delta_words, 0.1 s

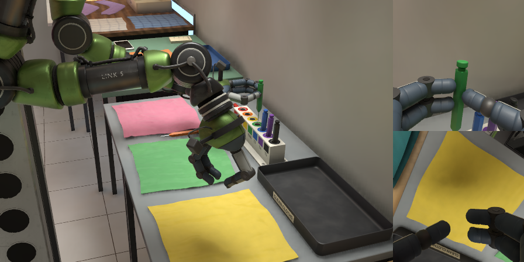R 46 487 723, 1 100 0, -79 0 61, 17, tips 0 -18 129, 12 17 131, -12 17 131. L 177 472 1144, 99 0 -14, -14 0 -99, 7, tips 0 12 130, 12 -11 131, -12 -11 130. Base. Camera 634, 0 46 89, 100 0 0

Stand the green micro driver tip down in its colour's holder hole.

R right 0 open 1t500500500i500500500m500500500 L left 1 down 7 away 1 tipaway 0 close 7t500496498i500505498m500505498 B500500500
